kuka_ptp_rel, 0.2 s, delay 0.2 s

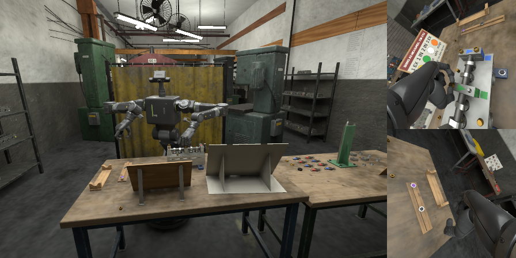R joints 96 14 -89 90 57 -103 94, 531 -46 203, -5 -10 -99, 90 -43 0, 18, tips 17 24 107, 17 70 108, 6 43 74, -10 40 66, -22 39 60. L joints 47 88 -49 118 82 -49 7, 412 358 142, 0 -1 -100, -91 42 -1, 0, tips 11 -35 107, 24 -55 108, 6 -45 69, -10 -42 62, -21 -40 56. Torso joints 288. Base. Camera 1533 757 590, -92 -28 -26, -29 96 -1

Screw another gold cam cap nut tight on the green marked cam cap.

R: PTP_REL {A1 0.01, A2 0.05, A3 0.01, A4 0.09, A5 0.01, A6 -0.02, A7 0.04}
L: PTP_REL {A1 0.00, A2 0.04, A3 0.01, A4 0.07, A5 -0.03, A6 0.00, A7 0.06}
L: GRIP(2.1)
L: SET_thumb({thumb_x -1.2, thumb_y 1.3, thumb_z -0.4})
L: SET_index({index_x 2.1, index_y -3.2, index_z -0.4})
